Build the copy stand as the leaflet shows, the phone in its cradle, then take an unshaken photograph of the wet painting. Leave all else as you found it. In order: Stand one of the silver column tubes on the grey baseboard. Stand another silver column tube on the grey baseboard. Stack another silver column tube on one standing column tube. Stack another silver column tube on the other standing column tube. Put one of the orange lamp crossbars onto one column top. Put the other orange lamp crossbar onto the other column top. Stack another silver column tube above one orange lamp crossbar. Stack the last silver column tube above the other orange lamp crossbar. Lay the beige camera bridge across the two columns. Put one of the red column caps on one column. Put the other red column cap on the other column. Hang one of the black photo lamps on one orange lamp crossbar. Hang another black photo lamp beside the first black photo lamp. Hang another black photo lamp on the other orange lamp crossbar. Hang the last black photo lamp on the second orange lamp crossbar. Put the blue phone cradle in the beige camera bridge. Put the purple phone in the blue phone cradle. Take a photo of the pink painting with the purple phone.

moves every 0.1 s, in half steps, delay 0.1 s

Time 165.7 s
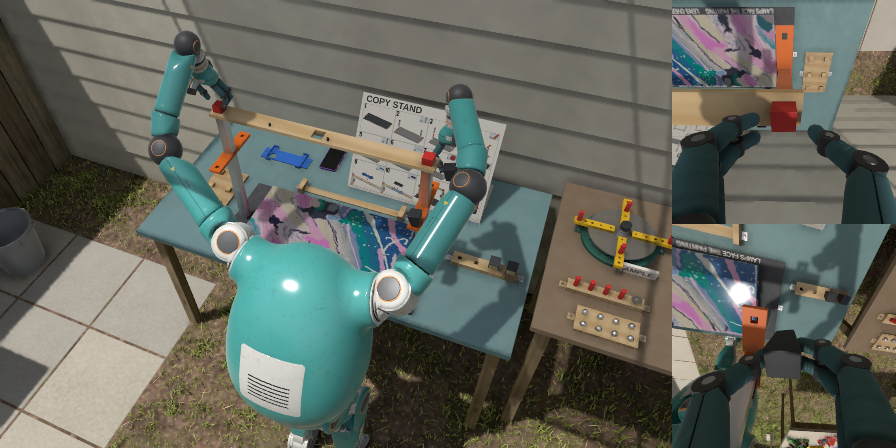C549 R574807569497598478599500483025t500478644i512520646m488521646e574764509 L396772622512596524410500544053t500535646i512465647m488466647e371765555

R455516515510524497500
R470514509506516499500
R486506505
hold
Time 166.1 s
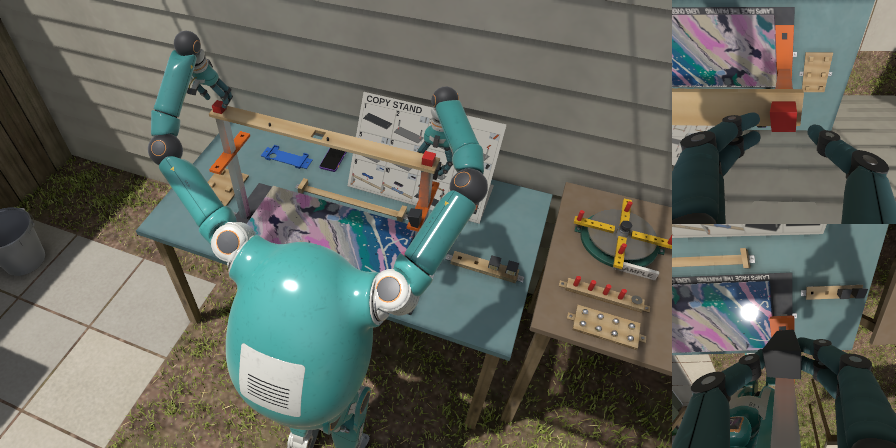C549 R564809574495599487593500462025t500478644i512520646m488521646e574763508 L396772622512596524410500544053t500535646i512465647m488466647e371765555

R500500500
hold
hold
R500518500499502494500e498496499
R500534500496504489500
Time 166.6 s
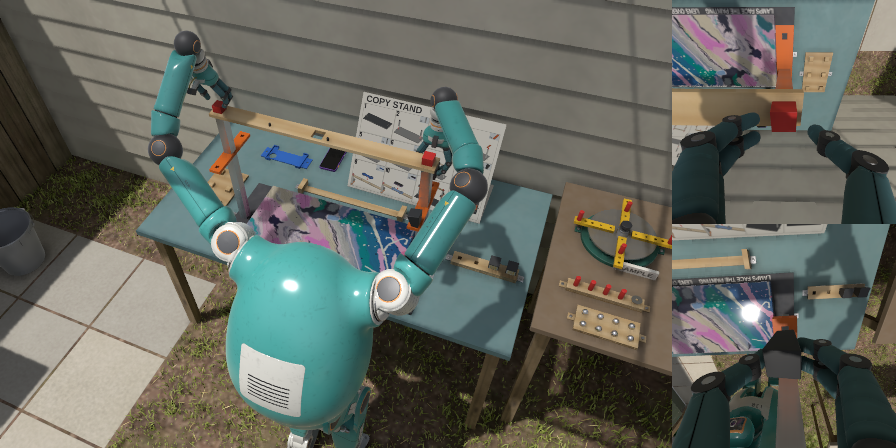C549 R563809574495599488592500461025t500478644i512520646m488521646e574763508 L396772622512596524410500544053t500535646i512465647m488466647e371765555

R497534500496504489500
R499530502
R500524500
R501522498
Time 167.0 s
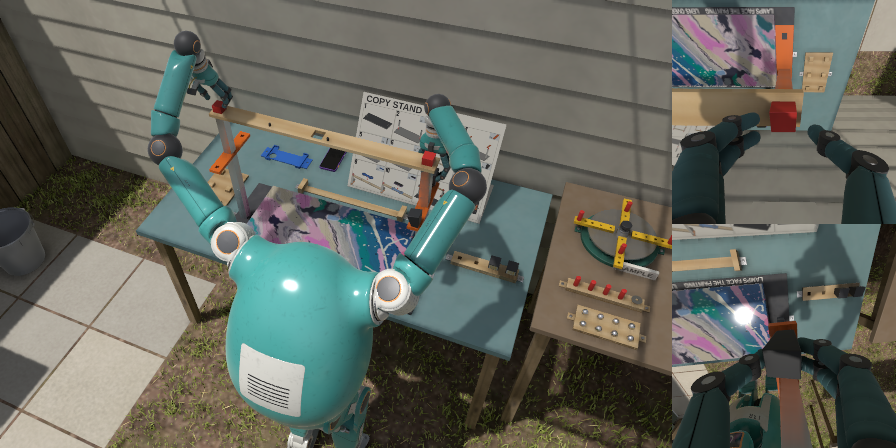C549 R562816574501599486591494459025t500478644i512520646m488521646e573763508 L396772622512596524410500544053t500535646i512465647m488466647e371764555

R500514500
hold
R500500500
hold
hold
